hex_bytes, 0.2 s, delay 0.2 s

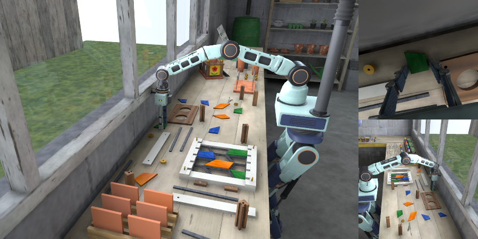R -83 682 1374, -1 100 0, 22 0 97, 61. Base. Camera 708, 0 43 90, 100 -1 0

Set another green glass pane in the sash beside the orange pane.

800800800800800800AAF800800800
